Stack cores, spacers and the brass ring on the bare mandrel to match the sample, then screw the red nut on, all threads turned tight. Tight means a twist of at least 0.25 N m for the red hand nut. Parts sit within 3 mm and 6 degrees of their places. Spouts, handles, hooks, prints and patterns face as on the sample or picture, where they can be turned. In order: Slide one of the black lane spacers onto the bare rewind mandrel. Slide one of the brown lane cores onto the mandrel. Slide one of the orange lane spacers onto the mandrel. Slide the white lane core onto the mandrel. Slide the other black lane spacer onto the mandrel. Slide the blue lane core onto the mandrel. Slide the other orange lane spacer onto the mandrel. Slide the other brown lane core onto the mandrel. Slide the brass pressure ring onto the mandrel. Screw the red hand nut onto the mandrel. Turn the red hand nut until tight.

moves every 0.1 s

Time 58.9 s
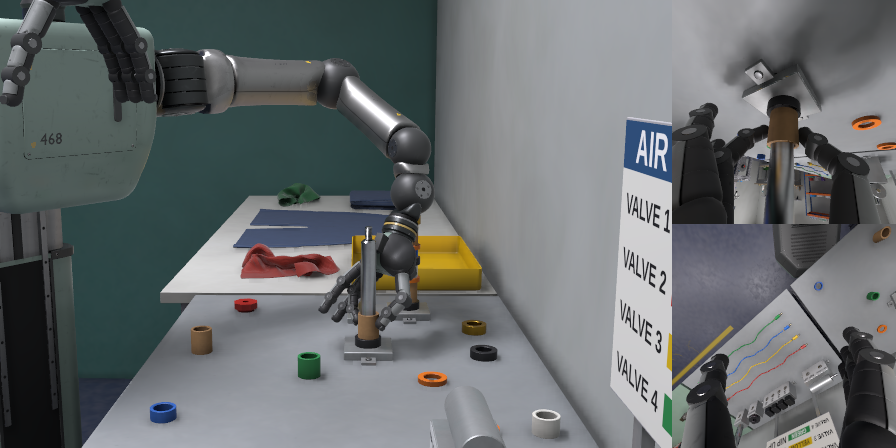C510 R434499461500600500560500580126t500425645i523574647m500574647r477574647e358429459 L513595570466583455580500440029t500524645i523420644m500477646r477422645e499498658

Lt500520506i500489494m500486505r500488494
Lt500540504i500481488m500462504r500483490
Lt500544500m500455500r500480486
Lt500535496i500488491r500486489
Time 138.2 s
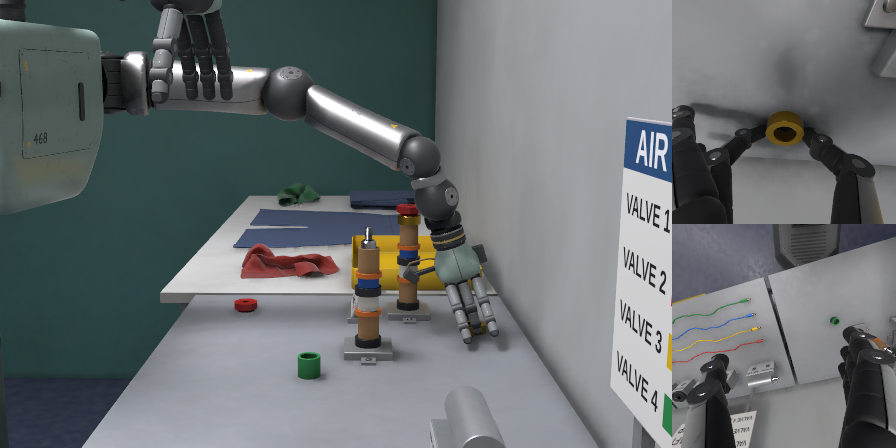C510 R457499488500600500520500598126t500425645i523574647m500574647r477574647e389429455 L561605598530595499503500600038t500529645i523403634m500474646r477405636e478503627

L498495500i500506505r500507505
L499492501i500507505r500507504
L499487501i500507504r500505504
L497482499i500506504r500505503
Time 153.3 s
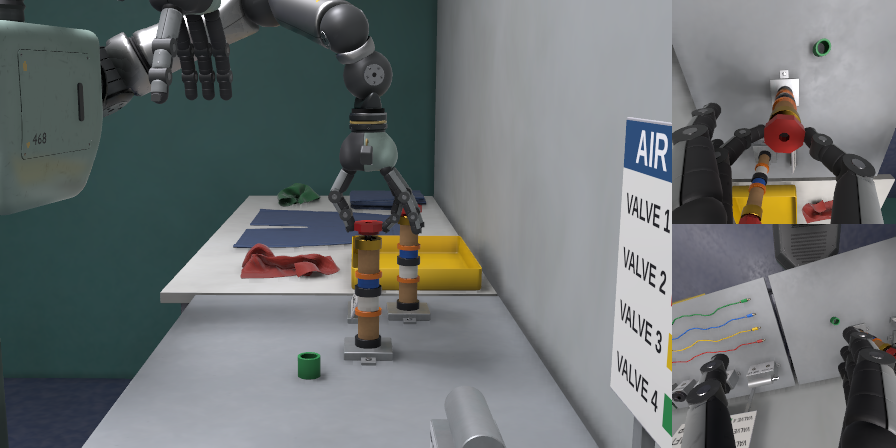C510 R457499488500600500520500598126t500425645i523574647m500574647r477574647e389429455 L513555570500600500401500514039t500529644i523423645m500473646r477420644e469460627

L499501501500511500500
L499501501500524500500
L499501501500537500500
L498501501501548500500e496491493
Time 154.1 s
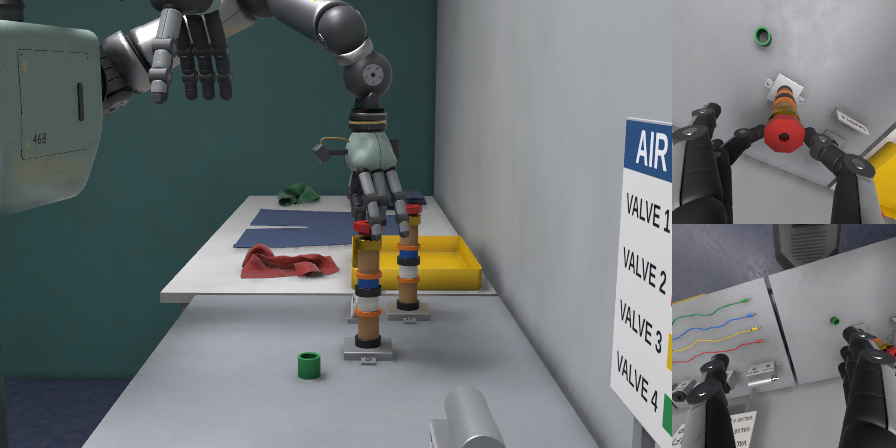C510 R457499488500600500520500598126t500425645i523574647m500574647r477574647e389429455 L513555570500600500470500595039t500529644i523423645m500473646r477420644e468457626

L499501502501553500500e502503499
L499501502500554500500e503505501
L499501502500554500500
L499501502501554500500e501502497
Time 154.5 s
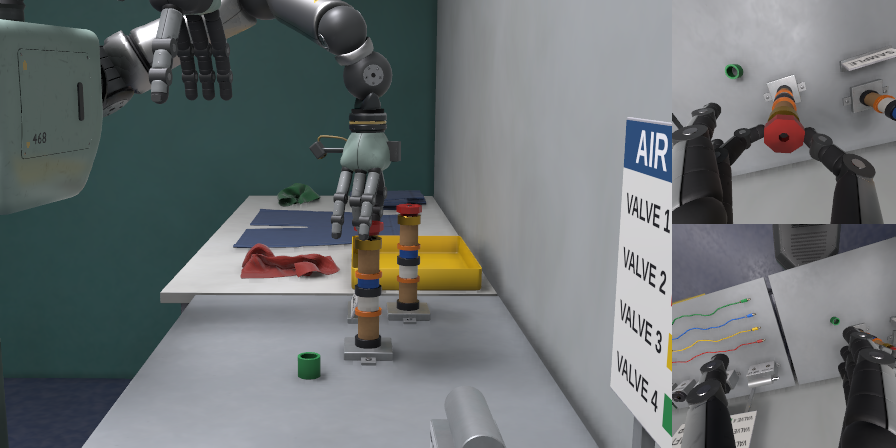C510 R457499488500600500520500598126t500425645i523574647m500574647r477574647e389429455 L513555570500600499548501588039t500529644i523423645m500473646r477420644e467457626

L499501502501553500500
L500501502500553500500e502504499
L500501502500553499500
L500501502501554499500e501502498
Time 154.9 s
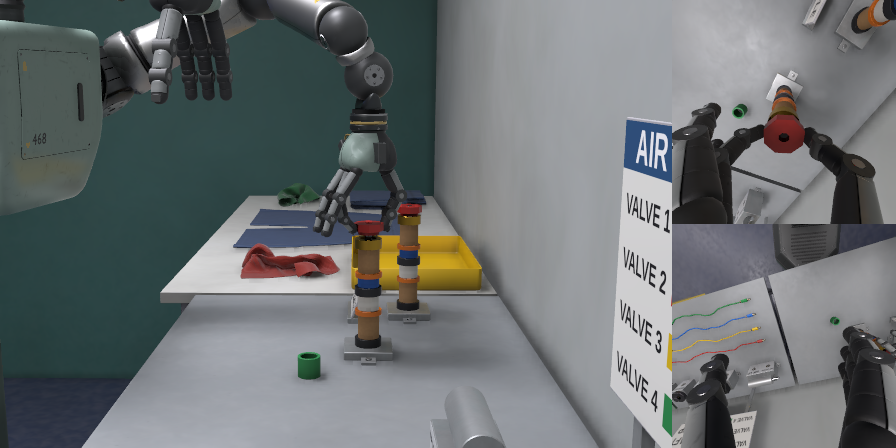C510 R457499488500600500520499598126t500425645i523574647m500574647r477574647e389429455 L513555570500600499596500527039t500529644i523423645m500473646r477420644e467457626

L500501502501553499500
L500501502501553500500e502503498
L500501502501553500500e503505499
L500501502500553500500
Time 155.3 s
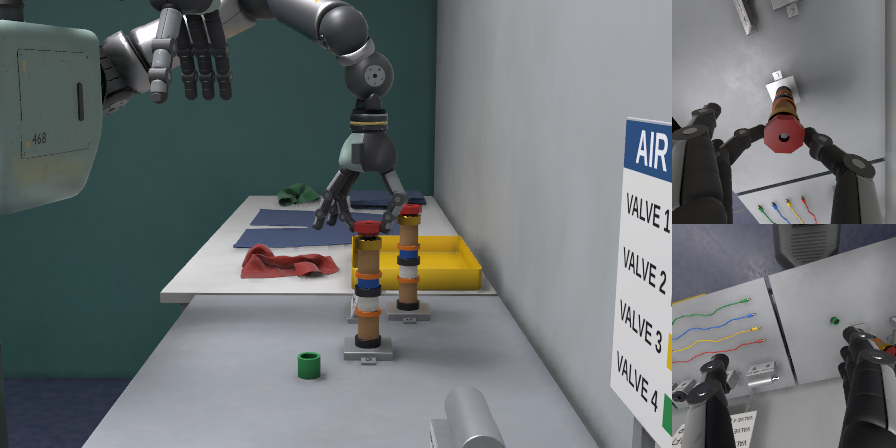C510 R457499488500600500520500598126t500425645i523574647m500574647r477574647e389429455 L513555570499600500586501449039t500529644i523423645m500473646r477420644e468457625

L500501501500552499500e501501498
L500501501500553499500e501502498
L500501501500553500500e502504498
L500501501500553500500
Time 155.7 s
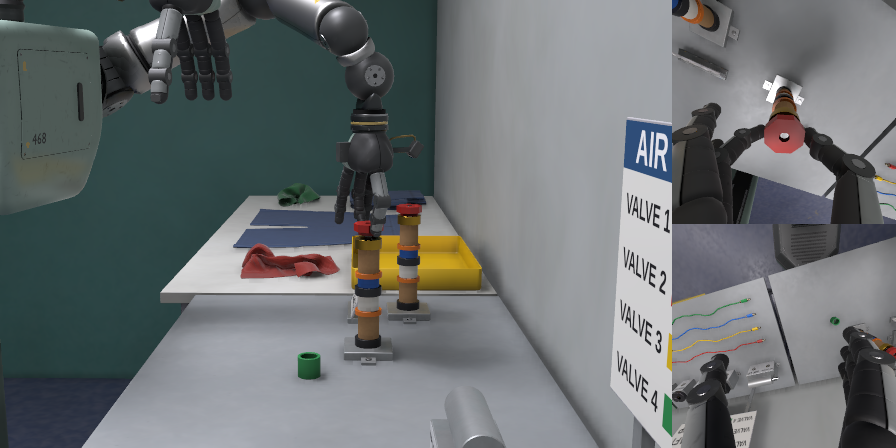C510 R457499488500600500520500598126t500425645i523574647m500574647r477574647e389429455 L514555570499600500524500403039t500529644i523423645m500473646r477420644e468457625

L500501501500554499500e501501498
L500501501500554499500e501502498
L499501501500553500500e502503499
L499501501500551500500
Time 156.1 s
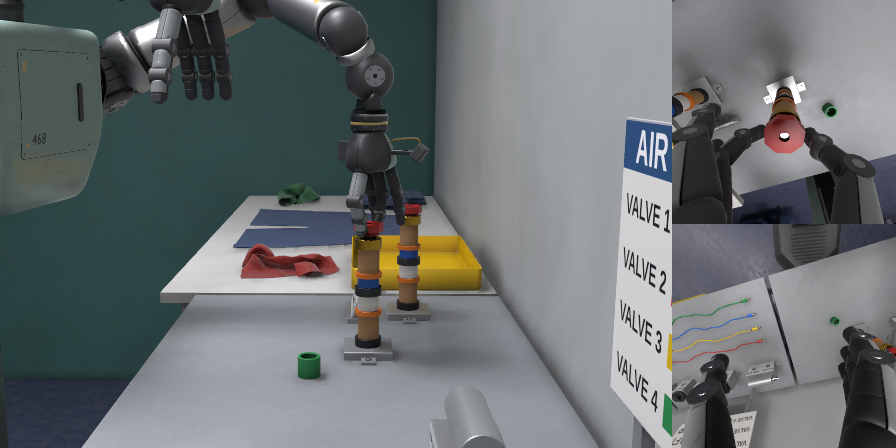C510 R457499488500600500520500598126t500425645i523574647m500574647r477574647e389429455 L514555570500600500446500416039t500529644i523423645m500473646r477420644e468457625

L499501501500542500500
L499500501500530499500
L499501501500516499500
hold
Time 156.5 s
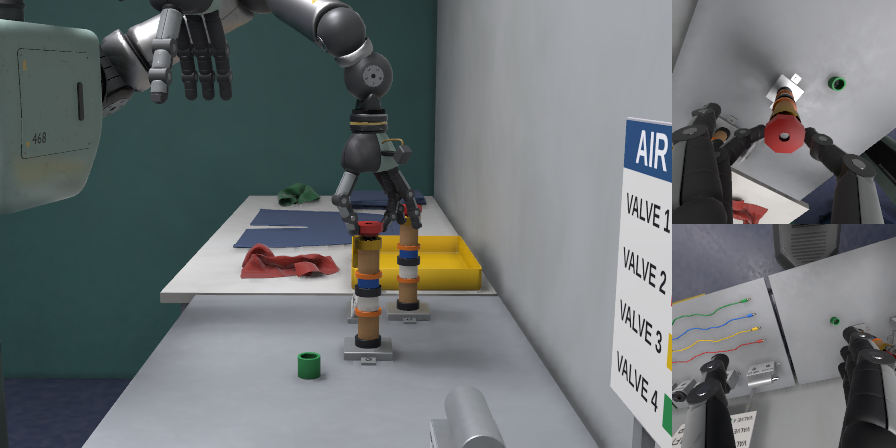C510 R457499488500600500520500598126t500425645i523574647m500574647r477574647e389429455 L514555570500600500414500449039t500530644i523423645m500473646r477420644e467455624

hold
Lt500490498m500515496r500501500
L499501501500498501500t500497499m500505499
L499501501500497501500t500501500m500499500r500499500
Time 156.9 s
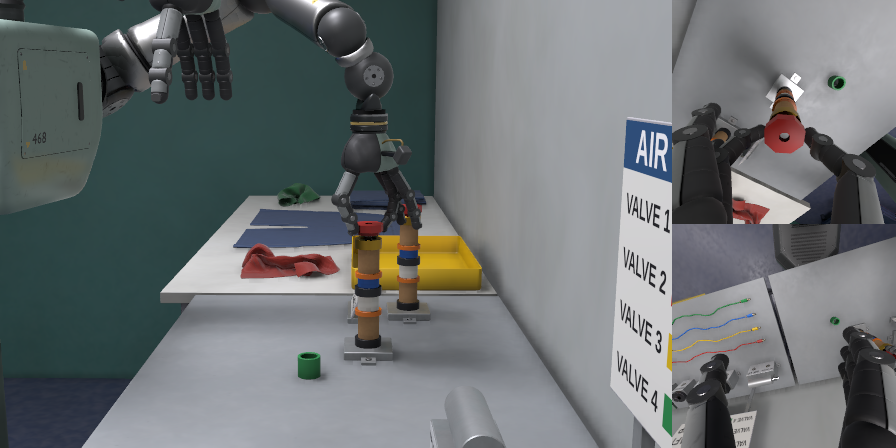C510 R457499488500600500520500598126t500425645i523574647m500574647r477574647e389429455 L514555570500600500414500448040t500530644i523423645m500473646r477421645e467455623

L499501501500496500500r500499500
L499500501500492500500t500501500
L499499501500486500500m500499500
L499499501500478500500t500503500m500497500
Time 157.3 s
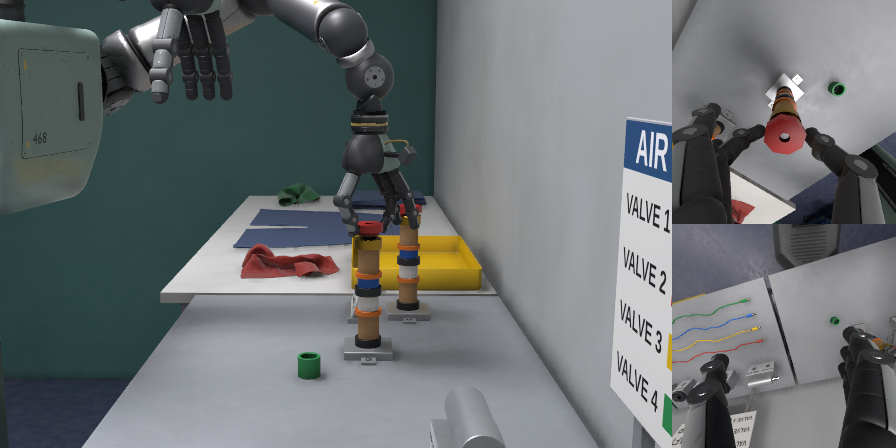C510 R457499488500600500520500598126t500425645i523574647m500574647r477574647e389429455 L514555570500600500421500439043t500532644i523423645m500471646r477420645e467456624

L499498501500470500500t500506500i500492496m500493500r500493496
L499498500500460499500t500507500i500486492r500487492
L499499500499453499500i500481488m500496500r500483489
L499499501499450500500t500501500i500485490r500487491
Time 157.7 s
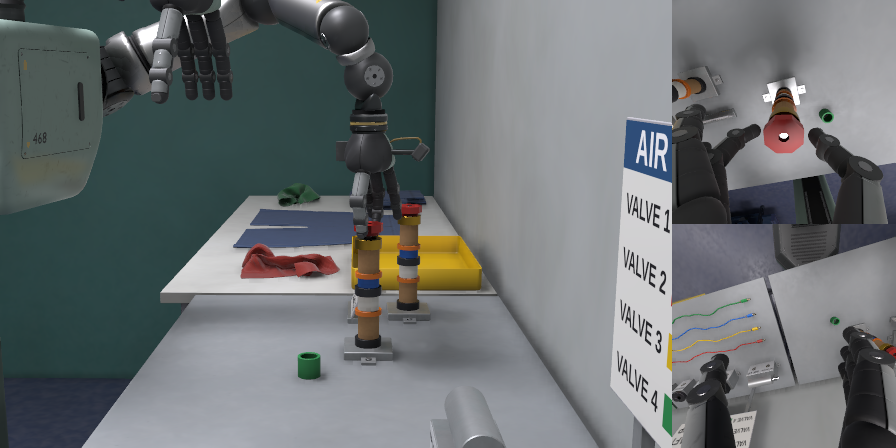C510 R457499488500600500520500598126t500425645i523574647m500574647r477574647e389429455 L514555570500600500467500406055t500538644i523411639m500465646r477409638e469459626

L499498502500450501500i500489492r500490492
L498498501500449500500i500493494r500494495e502505499
L498499500500450500500r500496496e500501499
L498498500499450500500i500497498r500497498
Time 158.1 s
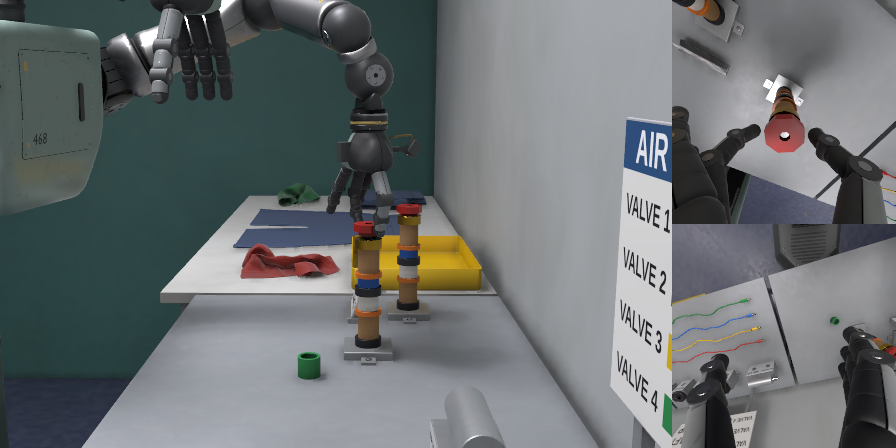C510 R457499488500600500520500598126t500425645i523574647m500574647r477574647e389429455 L513555570500600500549500413055t500537644i523399630m500465646r477399630e470462627

L499499500499450500500e501502499
L499500501500449500500e500500497
L499499501500449500500e500499496
L499499501500449500500
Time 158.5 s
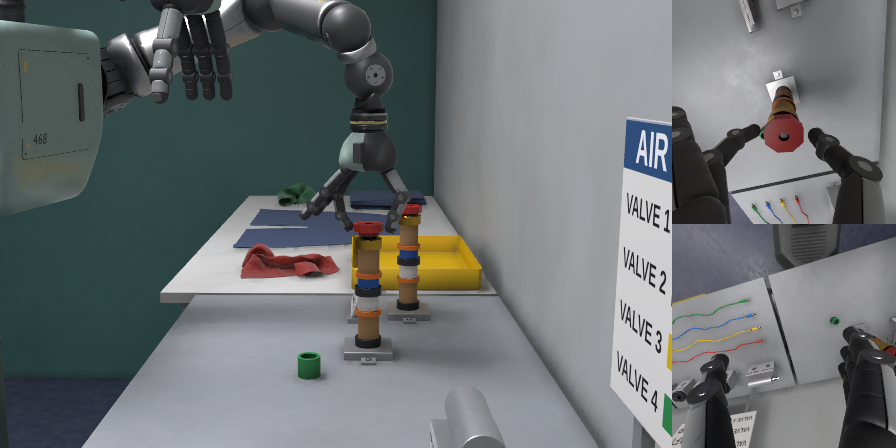C510 R457499488500600500520500598126t500425645i523574647m500574647r477574647e389429455 L513555570500600500596500471055t500537644i523397629m500465646r477397629e470462627

L499499501500450500500e500500499
L499500501499449500500
L499499500499449500500e500499497
L499500501500449501500
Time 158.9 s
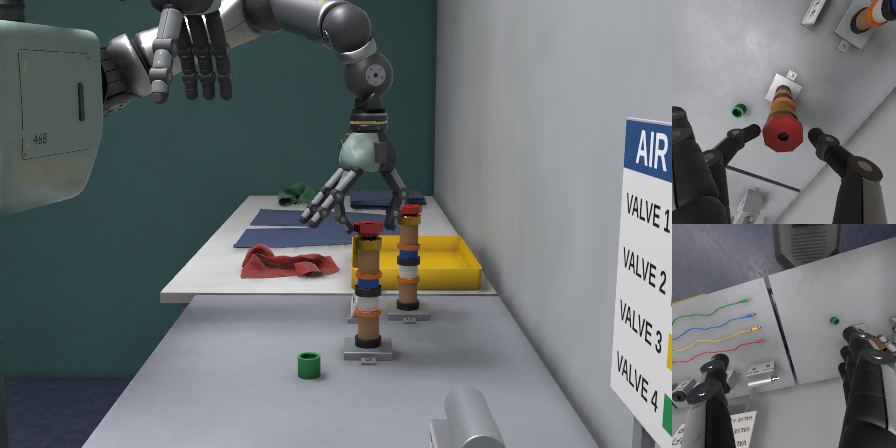C510 R457499488500600500520500598126t500425645i523574647m500574647r477574647e389429455 L514555570500600500589500546055t500537644i523398629m500465646r477397629e470462628

L498499501500450500500e500499497
L498499501499450500500e500499499
L499499501499450500500e500499498
L499499500500450500500e501501497
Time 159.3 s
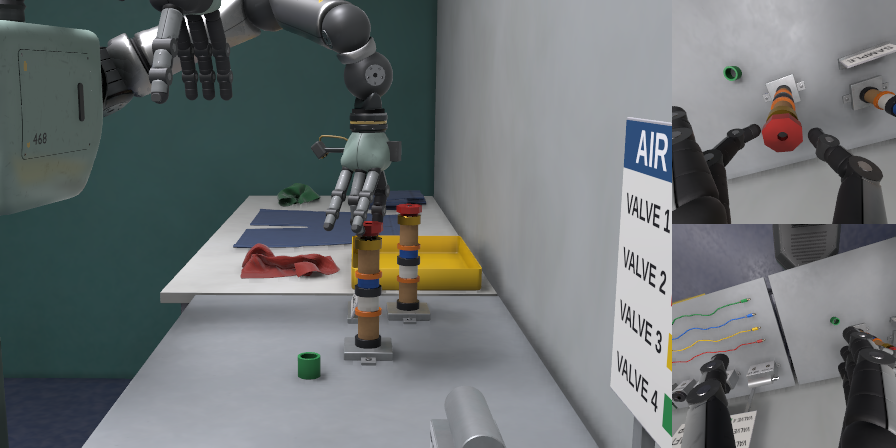C510 R457499488500600500520500598126t500425645i523574647m500574647r477574647e389429455 L513555570500600500533500594055t500537644i523398629m500465646r477397629e470462628

L499499500500450500500e502504498
L499499500499449500500e501502498
L499500501499449500500e501501497
L499499501500450500500e500499497
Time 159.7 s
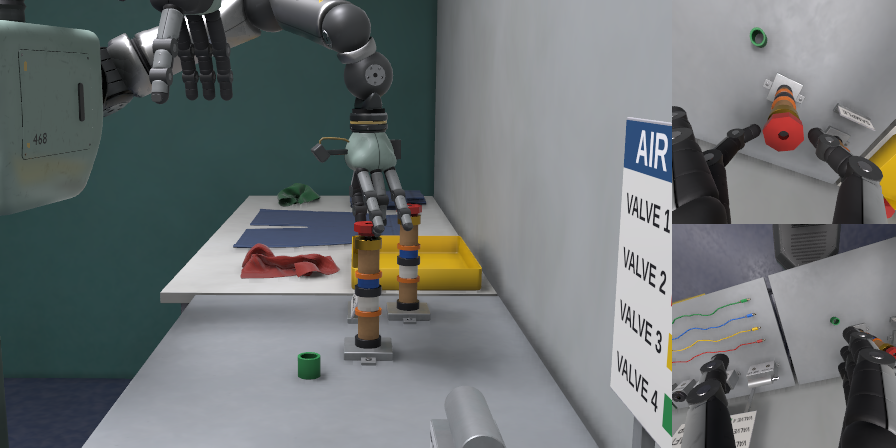C510 R457499488500600500520500598126t500425645i523574647m500574647r477574647e389429455 L513555570500600500459500591055t500537644i523398629m500465646r477397629e470462628

L498499501500450500500e501501498
L498499501499450500500e500500498
L499500501499451500500
L499499500500459500500
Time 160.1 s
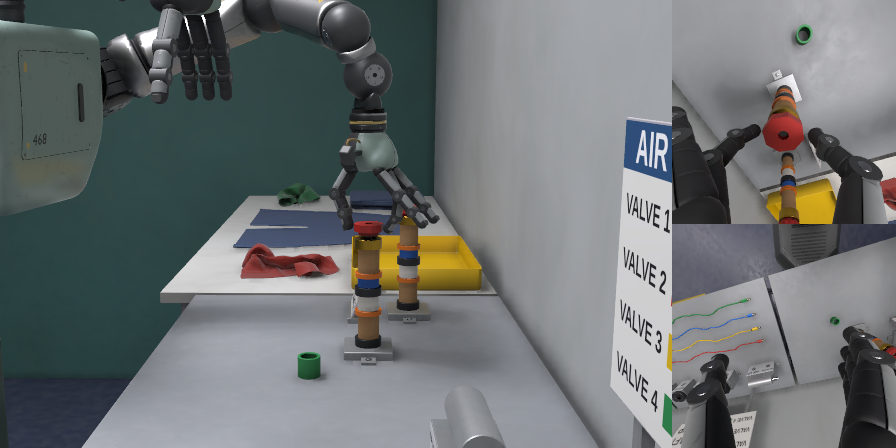C510 R457499488500600500520500598126t500425645i523574647m500574647r477574647e389429455 L513555570500600500409500541055t500537644i523398629m500465646r477397629e470463628

L499499501500470500500e503505498
L499499500500484500500
hold
hold
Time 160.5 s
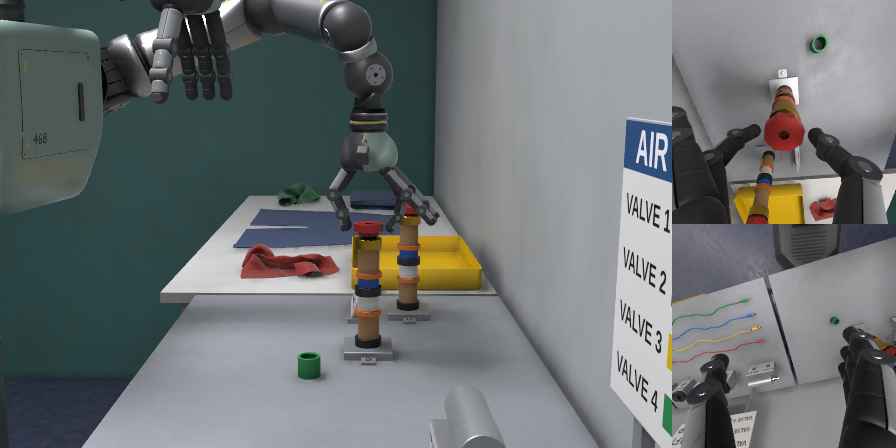C510 R457499488500600500520500598126t500425645i523574647m500574647r477574647e389429455 L513554570500600500402500521055t500537644i523398629m500465646r477397629e471464628

hold
L499500501
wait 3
Lt500497500m500503500
L499499500500501500500t500495500m500505500
L499499500500502500500
